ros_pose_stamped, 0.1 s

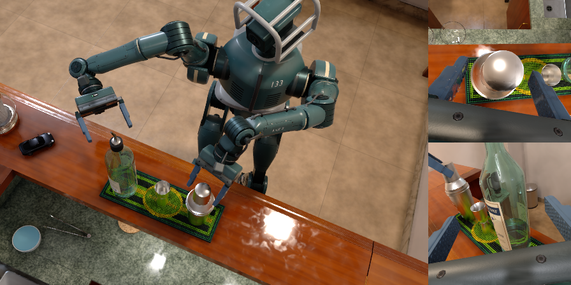R 480 -394 1262, 75 63 -17, 65 -76 1, 110. L 592 -90 1258, 52 -24 -82, -41 -91 1, 78. Base. Camera 1052 -77 2335, -50 -1 -87, -21 97 11
right_pose: {position: {x: 0.4800, y: -0.3943, z: 1.2624}, orientation: {x: -0.718, y: -0.266, z: -0.605, w: 0.218}}
right_gripper: {position: 0.1095}
left_pose: {position: {x: 0.5917, y: -0.0901, z: 1.2575}, orientation: {x: 0.932, y: -0.199, z: 0.294, w: 0.068}}
left_gripper: {position: 0.0784}
base: {forward: 0.0000, left: 0.0000, turn_left: 0.000}

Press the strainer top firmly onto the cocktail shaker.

right_pose: {position: {x: 0.4798, y: -0.3942, z: 1.2624}, orientation: {x: -0.718, y: -0.266, z: -0.605, w: 0.218}}
left_pose: {position: {x: 0.5707, y: -0.0809, z: 1.2989}, orientation: {x: 0.932, y: -0.199, z: 0.294, w: 0.069}}
base: {forward: -0.0001, left: 0.0001, turn_left: 0.000}
